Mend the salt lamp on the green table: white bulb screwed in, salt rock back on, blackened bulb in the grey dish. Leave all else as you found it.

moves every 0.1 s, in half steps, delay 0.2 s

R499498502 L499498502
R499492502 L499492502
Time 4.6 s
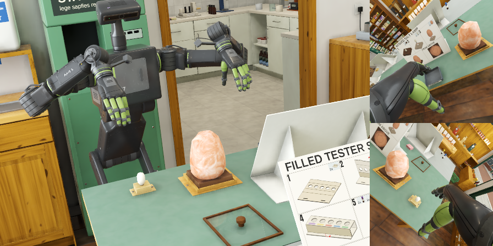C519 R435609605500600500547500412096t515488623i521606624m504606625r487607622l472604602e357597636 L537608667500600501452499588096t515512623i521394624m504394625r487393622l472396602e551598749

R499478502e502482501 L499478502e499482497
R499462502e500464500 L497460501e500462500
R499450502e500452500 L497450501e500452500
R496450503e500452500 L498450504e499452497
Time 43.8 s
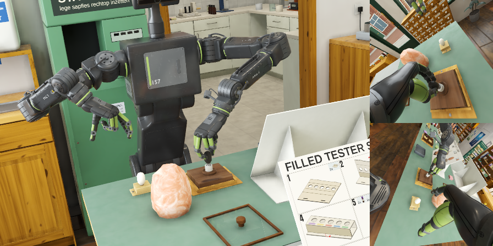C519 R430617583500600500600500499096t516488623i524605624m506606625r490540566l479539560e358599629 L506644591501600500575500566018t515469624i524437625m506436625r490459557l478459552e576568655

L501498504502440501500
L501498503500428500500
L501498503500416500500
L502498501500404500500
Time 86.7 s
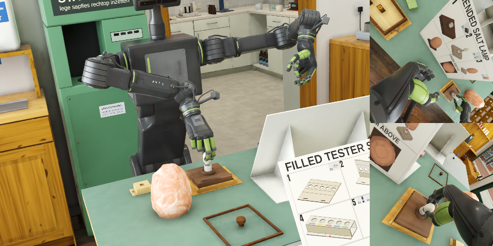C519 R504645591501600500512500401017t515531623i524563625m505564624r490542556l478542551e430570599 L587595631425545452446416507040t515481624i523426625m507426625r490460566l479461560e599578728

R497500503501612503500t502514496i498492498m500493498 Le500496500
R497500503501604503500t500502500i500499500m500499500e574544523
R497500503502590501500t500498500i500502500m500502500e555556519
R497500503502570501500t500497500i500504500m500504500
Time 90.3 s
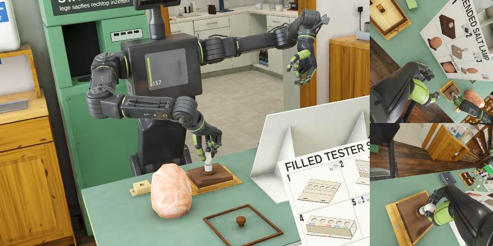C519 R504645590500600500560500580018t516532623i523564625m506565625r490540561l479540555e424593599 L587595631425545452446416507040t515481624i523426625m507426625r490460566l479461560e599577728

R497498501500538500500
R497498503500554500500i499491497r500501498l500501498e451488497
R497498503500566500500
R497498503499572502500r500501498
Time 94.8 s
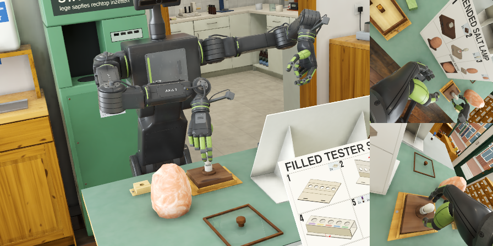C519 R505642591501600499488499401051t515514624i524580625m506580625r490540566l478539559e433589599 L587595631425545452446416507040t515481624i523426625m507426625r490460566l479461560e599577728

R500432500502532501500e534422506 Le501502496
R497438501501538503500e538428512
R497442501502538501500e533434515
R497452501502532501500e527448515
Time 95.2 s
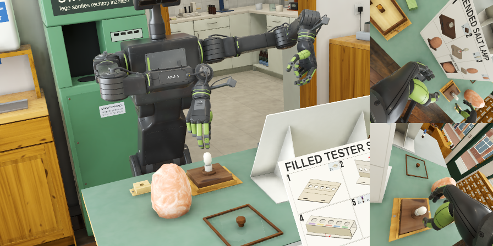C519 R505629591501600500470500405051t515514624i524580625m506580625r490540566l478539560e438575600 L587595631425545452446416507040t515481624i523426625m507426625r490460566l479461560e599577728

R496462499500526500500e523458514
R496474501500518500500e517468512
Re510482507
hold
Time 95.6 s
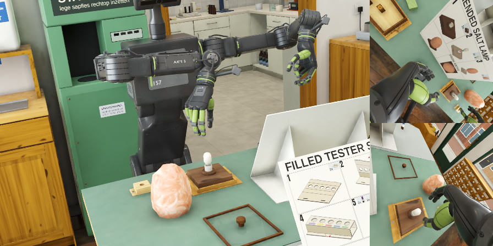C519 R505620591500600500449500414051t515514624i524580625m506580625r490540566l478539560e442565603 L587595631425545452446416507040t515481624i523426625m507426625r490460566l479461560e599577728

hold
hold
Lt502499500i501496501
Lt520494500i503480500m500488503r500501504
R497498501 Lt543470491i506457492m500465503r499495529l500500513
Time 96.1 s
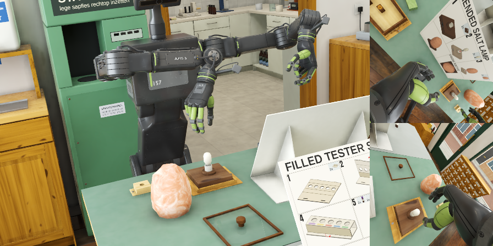C519 R505619591500600500447500415051t515514624i524580625m506580625r490540566l478539560e443564603 L587595631425545452446416507040t516481624i524425625m507426625r490460566l479461560e600577728

Lt549449475i509440475m499434486r494458553l492479540
Lt532441464i507452471m499435473r487406533l478437538
Lt512459471i504476481m499461477r485404501l473421511
Lt499480485i502489488m499482482r495438478l479437481
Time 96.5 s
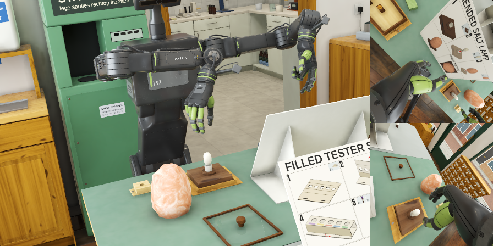C519 R505619591500600500447500415051t515514624i524580625m506580625r490540566l478539560e443564603 L587595631425545452446416507057t570435603i532365605m506361616r482418621l471440601e600577728

Lt498492494r500478483
Lt498497498r502491490l498491489
Ri500501500 Lt499498499
Rt510506501i501511500m501505501r500500502 Lr500498497l500499499
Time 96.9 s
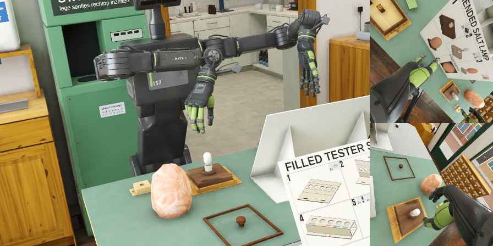C519 R505619591500600500447500415051t515514624i524580625m506580625r490540566l478539560e443564603 L587595631425545452446416507049t570413587i534354593m506344598r477354597l451377583e599577728

Rt538526495i505534494m501526502r500498515l501500506
Rt552549480i508549482m500552493r497523547l496509531
Rt540565463i509550470m499564475r491574548l484545544
Rt518548468i505529478m499544477r488603513l468577519
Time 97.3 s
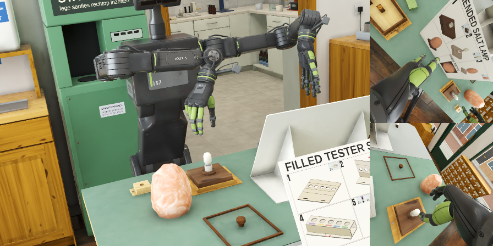C519 R505619591500600500447500415059t552536620i528613620m507608627r490540587l480539570e443564603 L587595631425545452446416507049t569412587i534354593m505343598r478355597l451376582e599577728

Rt500527481i503515484m499522482r491581483l476574490
Rt498509493i501506493m500509490r496538476l488541478
Rt498505497r499512487l500514487
Rl501504495
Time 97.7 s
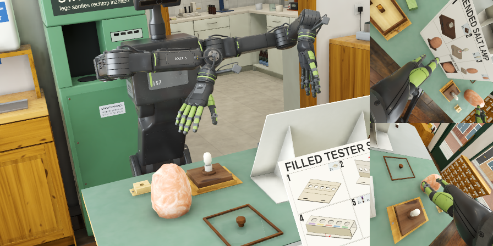C519 R505619591500600500447500415049t570585588i534645594m506653603r478643599l450620586e443564603 L587595631425545452446416507049t569412587i534354593m505343598r478355597l451376582e599577728

R494494498500502500500i498489512m500490511r501489511l504490511 L489496496i498511512m500513514r501509509l503510511
R490490493500506500500r501487513l503490511e499488502 L472498489r501509509
R481484486500510500500i499490510m500491509r502486513l503489511e494474505 L452498479500502500500i498511511m500513513r501507507l503511511
R476480478500512500500i500495505m500493505r501494505l501496503e490466505 L436498471500504500500m500506505r500506504
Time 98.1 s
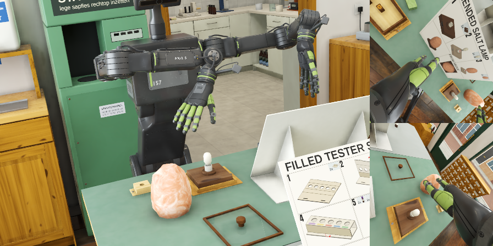C519 R504618590500600500446500416039t569588586i533638603m506647610r478638605l453615592e442563603 L585595630425545452446416507040t569412587i533362603m505353609r479364607l453384590e600577727

R467476471501516498500i500494505m500494503r501496503l501497502e484462505 L420498462500504500500i500505504m500505504r500504502l501504503
R461470465502520494500i499495504m500497501e473454506 L403498455500504500500i500501500m500501500r499492492l500501501
R454472460504522489500m500502497l500499501e461462503 L390498449500504500500t498499499i500503502m500503502r499493493l500502502
R451472455505522485500m500501499e447478496 L387496445500506500500t497498499i499506504m500506505r500496496l501504503
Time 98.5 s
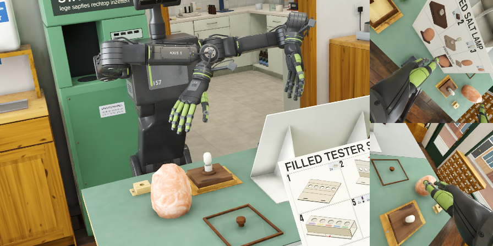C519 R498613584502600501436502423031t569588586i532630609m506638617r479631610l454610596e437555604 L569595622423545454446416508033t569412587i532369608m505360615r479371613l454390596e601575718

R449476455507522479500 L385498445500506500500t496497499i499507505m500508506r500501500l501505503
R448480452507522473500 L385498445500504500500t495496498i499507505m500507504r500500499
R447486454508520467500 L385500445500504500500t495497498i499506504m500504502r500497497l501503502e483474402
R449490457509518465500 L388500444498506499500t504503501i501495497m500494496r500497497l499496497e473472399
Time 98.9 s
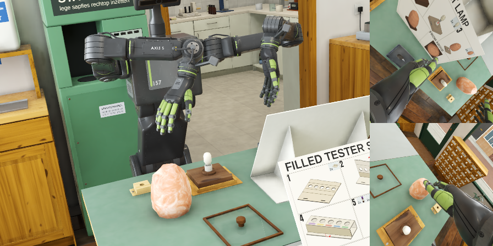C519 R488608574518598504426516435031t569588586i532630610m506639616r479630610l454610596e423553603 L544595610422545458446416510023t565409585i531376613m505368620r479371613l455394599e600570700

R450494459508516463500 L392502438498506499500e464478394
R453498462508514463500 L395504433500506500500i501494496e456482394
R455498463508514461500e417542503 L400508426500506500500e445486390
R455500463508514461500 L408514419499506502500e436494396
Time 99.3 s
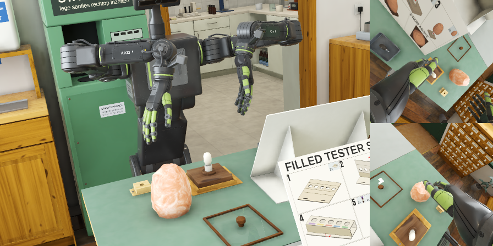C519 R479607565545589505426541446031t569588586i532630610m506639616r479630610l454610596e404558602 L520596597420545461447416512030t568412586i532371610m505362617r480371613l455391596e592565677

R455502463508514461500 L417518411499508502500r499496496
R456502465508512461500 L427520406498508499500r499496496
R458502466508512463500 L436524402498508499500r499496496
R460502466507512464500 L447526403498508499500
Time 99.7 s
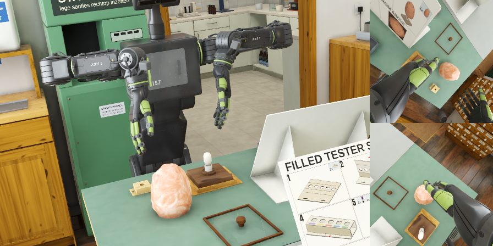C519 R470607557570571504437564456031t569588586i532630610m506639616r479630610l454610596e387567605 L501600578418545466448416515031t568412586i532371610m505362616r479371613l454390596e576565656

R465500470506512466500 L454524412500506500500r500497497
R471500478505510472500 L465520426500504500500r500497497
R480500485505508478500 L474514442498504499500r500497497
R487498489503506484500 L484510459
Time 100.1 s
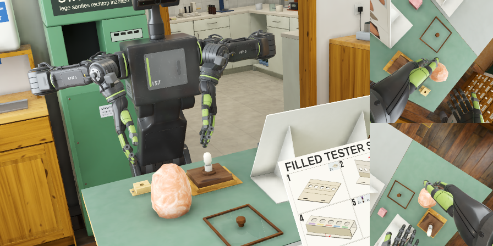C519 R462608550585552501452580464031t569588586i532630610m506639616r479630610l454610596e377573609 L490606558416545471449416518031t568412586i532371610m505362616r479371613l454390596e558570642

R494498494501504490500 L493506477497502501500r499496496
L501500492
hold
L503496505500498500500
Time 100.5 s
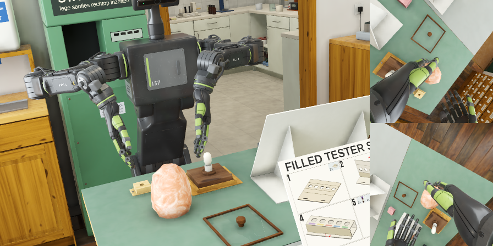C519 R460608548590544499458584466031t569588586i532630610m506639616r479630610l454610596e374576611 L487608552415545472449416520031t568412586i532371610m505362616r479371613l454390596e551572638

L501498504
hold
hold
L503498503
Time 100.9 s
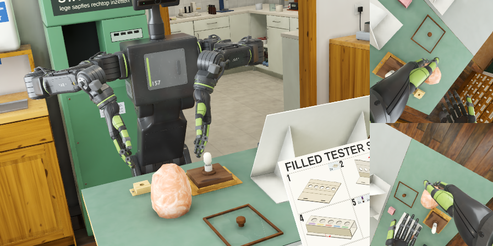C519 R460607548589545499458584466031t569588586i532630610m506639616r479630610l454610596e374576611 L487608552415545472449416519031t568412586i532371610m505362616r479371613l454390596e551572638

R505498506 L505498506
hold
hold
hold
hold
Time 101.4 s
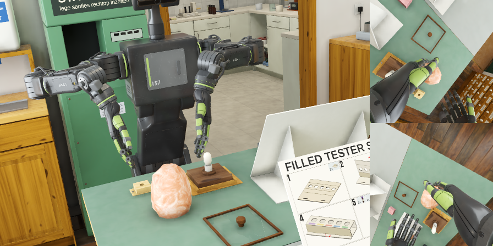C519 R461608548589545499458584466031t569588586i532630610m506639616r479630610l454610596e374576611 L487608552415545472449416519031t568412586i532371610m505362616r479371613l454390596e551572638

R503512503 L499514502e493502496
R507530504 L497530501
R511546504 L493546502
R513556504e508516494 L491556501
R515570505e508518494 L492568499
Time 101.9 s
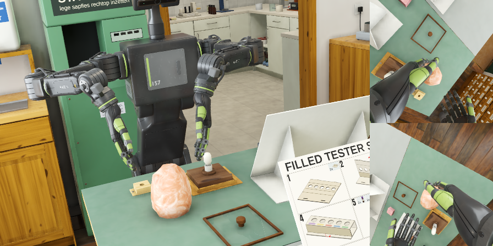C519 R462612548589545499458584466031t569588586i532630610m506639616r479630610l454610596e375578610 L487612552415545472449416519031t568412586i532371610m505362616r479371613l454390596e551574638

R515576505500500500500 L492576499
R513578504 L491580501
R511574504 L491574503
R515564507 L487562502
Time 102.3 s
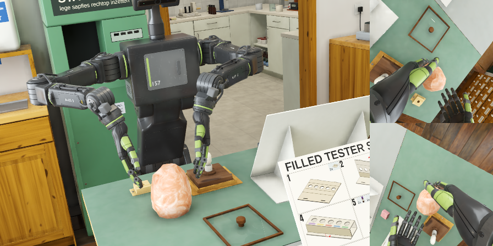C519 R465628548590545499458584466031t569588586i532630610m506639616r480630610l454610596e376583609 L484628551415545472449416519031t568412586i532371610m505362616r479371613l454390596e549583637

R520546509500500500500 L483546501
R525522508 L477524499e473510493
R531506508 L473506498
R537498510 L465496497
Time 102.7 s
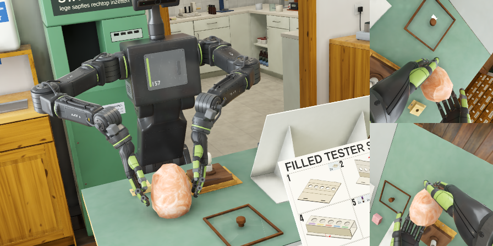C519 R468641549590545499458584466031t569588586i532630610m506639616r480630610l454610596e379588608 L481641551415545472449416519031t568412586i532371610m505362616r479371613l454390596e545589636

R546496513i499492505m500499501r501488507l502493504 L455496496i499509505m501500500r499490491l502510506
R552496514i500500499m499499501r500498502 L445496495i499500500m500501500r500491491
R562496515i500499500m499499501r500498502l502491505 L438496497i499500500m500501500r500492492l503510505
R568496517i500499501m499499501r501498502l500500501e536504486 L437496501i497502502m500503503r501496496l500499500
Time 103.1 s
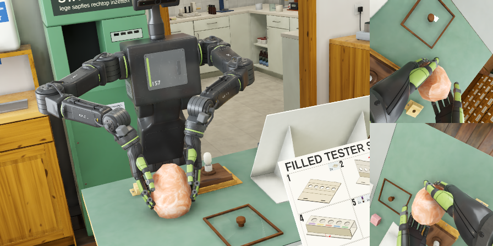C519 R473641549588548497454582466036t569588586i532632607m507647609r478633608l455606599e384587606 L476642549417548471446418518036t568412586i534369608m506352608r477363606l456396599e538588634

R564496518t499501500i499493507m499493507r503492507l500501500e531506489 L439496502t499499500i496508507m500508509r502501501l502502502
R555494517t497502499i497488511m498488512r504486512l502497501e521508492 L443496501t497498499i495513511m500513514r502506506l503506504
Ri496484514m499483517r504481516l503493504e514516496 Lt495497499i494515513m500517517r503509510l505510506
Rt497502499i496483514l503492504 Lt496497499
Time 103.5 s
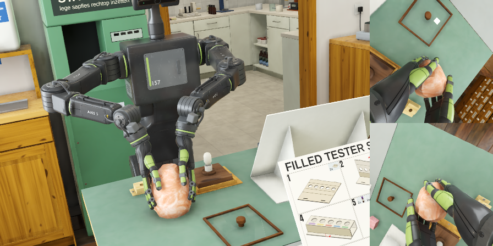C519 R477642550585552496449580467045t569588586i535641598m507656599r476643599l454606599e388585603 L472642548420552471442420517044t568412586i537362602m505344598r475354596l453392597e532587633

Rt495503499 Lt496497499
Rt495503499i496485513 Lt496497499i494513510
R551488518t495503499m499485515 L446492506t497498499
R553482519r505483514 L446484506
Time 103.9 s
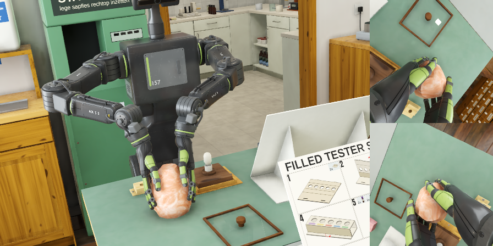C519 R477642549584554496448579467040t564591585i536638601m507654602r475641601l454603600e388586603 L473642548421553471441421516038t563408585i537365605m505346601r475356598l452395598e532587633

R553470519 L446474506
R553454519r505483514 L448456507
R552434521 L446438510
R552414523t499500500m499484515 L444418512
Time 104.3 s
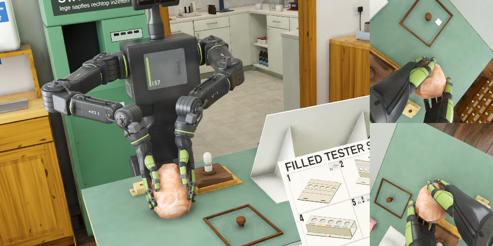C519 R477642549584553497449579468037t561593584i536638602m507654601r475641601l454602600e388585603 L473641547420553471441421515036t560406584i537366605m505345601r475355597l452394598e533586633

R549402524 L443408514
R550388522e512496495 L444394512e482464496
R555384526e519464493 L447390515e484456497
R564386537500492481500l504496503 L458392527496504520500
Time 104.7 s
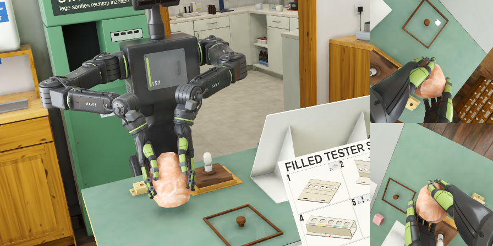C519 R477628549585552497450580468037t560594584i536638602m506654601r475641601l454602600e387581604 L473628548420553471441421516036t560406584i537366605m505345600r475355596l452393597e535578633

R575394555500488481500 L472402543496502520500
R589414578500486481500 L486424565493500521500
R596438593500486481500 L496446578493498521500
R600460601502484480500 L501468584495496522500
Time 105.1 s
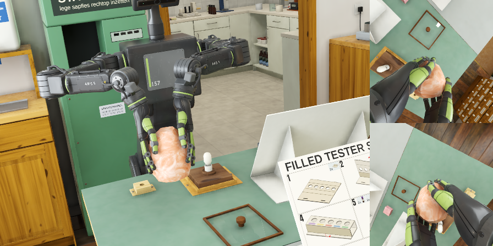C519 R481610554585552499451580467037t560594584i536638602m506654601r475641601l454603600e389571604 L476610553421553469441421515036t560406584i538365604m505345599r475354596l452393597e545567637

R600472603500484479500e537496489 L503478585495496522500
R597480604502484480500e542496488 L501486584495496522500e569500541
R596480602502484480500e546498487 L502486580494498519500
R591478598502486480500 L500486573494498519500
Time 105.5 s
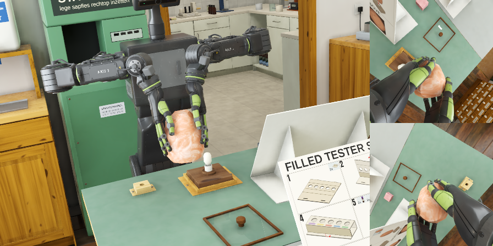C519 R493607571585553504452580464037t560594584i536638602m507654601r474641601l453603600e394569602 L488607569423553463440421511037t560406584i538365604m505344599r475354596l452393597e564563647

R587480590500486479500 L496486566493498521500
R578480579502488480500 L489486553493498521500
R571480567502490480500 L483484541
R560478555503490478500 L475484528491502520500
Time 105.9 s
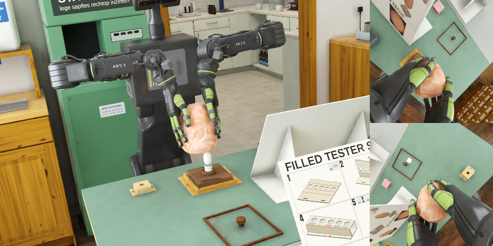C519 R503608586584553510455580460038t560594584i536638602m506655601r474642600l453604600e401567601 L498607584426553459439421508037t560406584i538364603m505344599r475354596l452393597e576562656

R553478544 L467484517491502520500
R546480533 L460484506
hold
R539478523
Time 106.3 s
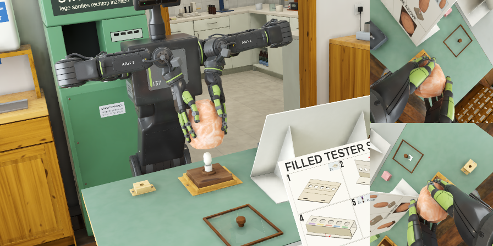C519 R508608592584553512456580460038t560594584i537638602m506655600r474642600l453604600e404566600 L503607590426553458440421506037t560406584i538364603m505344599r475354596l452393597e580562661

hold
hold
R533488521 L457494497
R530500518 L459506497
R528516517 L458520495
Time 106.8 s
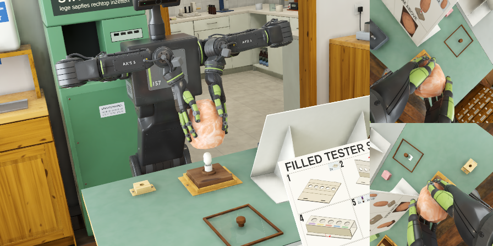C519 R508608592584552512456580459037t560594584i537637602m506655600r473642600l453604600e404567600 L503608591426553458440420507037t560406584i538364603m505344599r475354596l452393597e580562661

R531526516 L458528493e494526486
R532538518 L458542495
R533544521e510538495 L459550497
R533544521e512538495 L459548497
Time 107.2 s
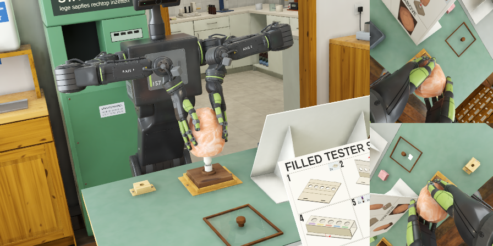C519 R507617592585552512457581459037t560594584i537637603m506655600r473642600l453604600e402572599 L502617590426552458440420507037t560406584i538364603m505344599r475354596l452393598e580566660

R533536521e514538496 L459540496
R533526521e509534497 L459528496
R534516519 L459518496
R536502520 L459506496
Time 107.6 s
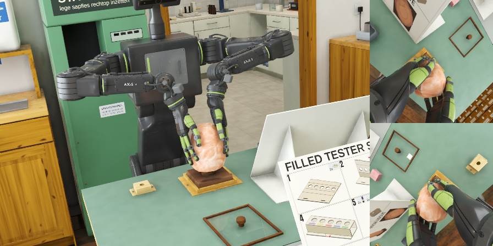C519 R507630592585552512457581459037t560594584i538637603m506655600r473642600l453603600e402577599 L502630590425552458441420507037t560406584i538364604m505344599r475354596l452393598e580572659

R536492520 L459496496
hold
R536482520
hold
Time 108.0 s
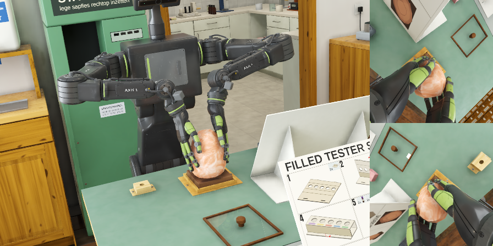C519 R507633592585552512457581459037t560594584i538637603m506655601r473642600l453603600e403579599 L502633590425552458441420507037t560406584i538364604m505344599r475354596l452393598e580575658

hold
R536486520 L459490496
R536492520t499501499i494488510m500485515r506483514l505495503 L461496496t499500499i493512510m501516516r503508508
R532492518i494489510 L465496497
R526494519i494488510m499484515r506483515 L470496501i493513511m500516516r503508509
R515494513i493489509r506483514 L480496504m500516516
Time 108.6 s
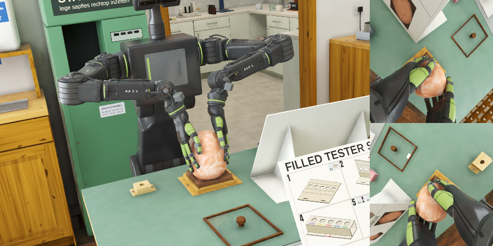C519 R507634592585552512457580459036t559594583i538636603m506654601r474641601l453603600e403580599 L502634590426552458440420507037t560406584i539365604m506345599r475355597l453394598e580575658

R503494509m499486513r506484513 L491496508i492512510
R491492503i494492507l503498501 L505496512
R479490500t501499501i496494505m499490510r505489509l501500500 L518492516i493508506m500512511l503503502
R466478495t503498501i497499501m500494506r504494505l499505497e452496512 L531480520t503501501i494502502m500508507r502502502l501497498
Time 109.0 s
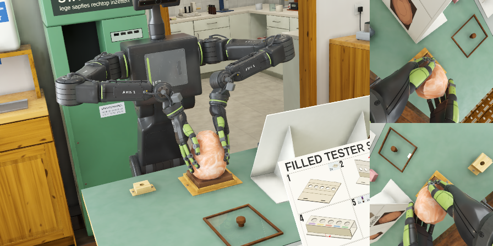C519 R504634591586550513459581459031t559594583i538631608m506650606r474636605l457599602e398581600 L504634591424550458442419509032t559406583i539370608m506349605r476359602l455400602e583576661

R457460491t506496502i498505497m500499501r503502499l497512493 L539462523t505503502i498493495m500501501r501499499l497487492e528484544
R461430492t509494503i500517484m500514485r500518483l494521484 L535430522t506504502i499485488m500486486r499490488l495481486
R468406496t506496502i500516484r499518482l496515487 L528404517t506504502i501483484m500486485l495481483
R462396501t504497501i500511488r499512487l497512487 L526398525t505503502i500488487r499493491l496487487
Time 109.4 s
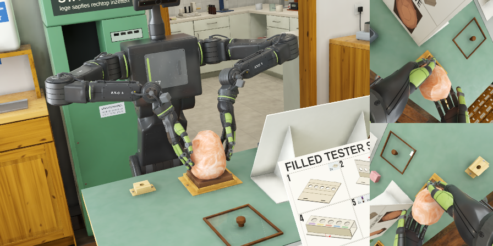C519 R497628590588545514464584459031t563592585i534631608m506644612r478632609l455608598e389578603 L511628595422546458446417510031t563408585i534369609m506356611r478361604l455393598e589573670

R451402508m500503496 L530402537500500500500t503502501
R446408512e454462527 L532408544
R448414513 L532414544
R455426511 L528426538
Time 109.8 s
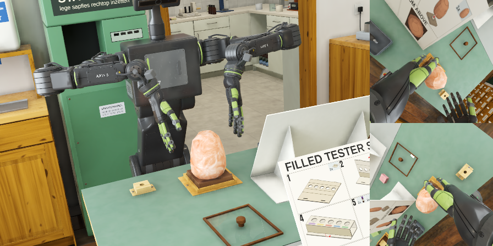C519 R488607590588544514464584460048t568588586i534646593m506657598r477648593l451624582e380570608 L518607601422545457446416510048t568412587i534354594m506343598r477353593l451376582e593566681

R462442509 L523442533
R473454506 L518454522
R480468504 L512466514
R489482503 L506482508
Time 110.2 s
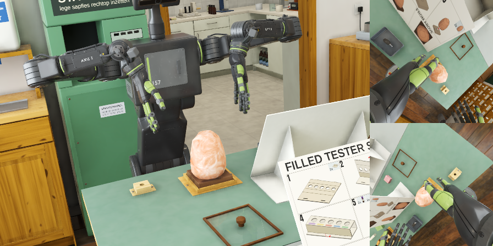C519 R479592593589544514464584460049t569588586i534646593m506657597r477648593l451624582e373566613 L524593609421545457446416510048t568412586i534354593m506343598r477352593l450376582e596563689

hold
hold
hold
hold
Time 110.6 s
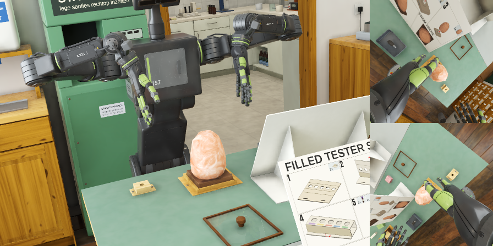C519 R477589593588544515465584460049t569588586i534646593m506657597r477648593l451624582e372565614 L525590610421545458447416510048t568412586i534354593m506343598r477352593l450376582e596562690

hold
R497500501499500502500 L497498501
hold
L497498501
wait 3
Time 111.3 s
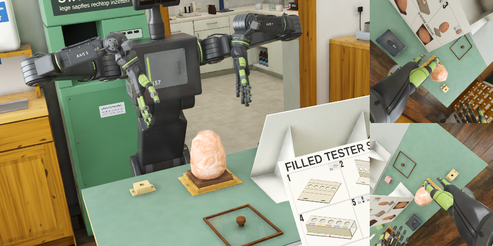C519 R477590593588545515464584460049t569588586i534646593m506657597r477648593l451624582e372565613 L525590610421545458447416510048t568412586i534354593m506343598r477352593l450376582e596562690

hold
hold
hold
hold
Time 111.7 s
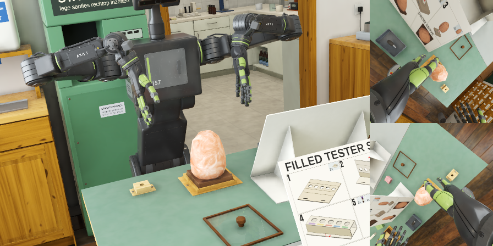C519 R477590593588545515464584460049t569588586i534646593m506657597r477648593l451624582e372565613 L525590610421545458447416510048t568412586i534354593m506343598r477352593l450376582e596562690

hold
hold
hold
hold
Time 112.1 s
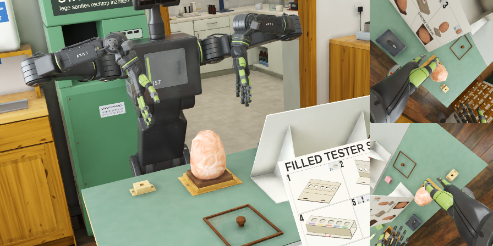C519 R477590593588545515464584460049t569588586i534646593m506657597r477648593l451624582e372565613 L525590610421545458447416510048t568412586i534354593m506343598r477352593l450376582e596562690

done
